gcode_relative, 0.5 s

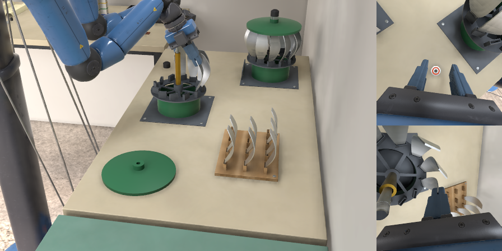R 487 67 197, 47 -6 -88, 87 -12 47, 1. L 461 325 102, 25 -44 -86, -87 -50 1, 46. Base. Camera 424 -1307 750, 2 87 -50, 100 -3 -1

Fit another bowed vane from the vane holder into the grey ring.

T1 G91 G1 X12.6 Y19.0 Z-0.7 A0.0 B0.2 C16.3 S0.3
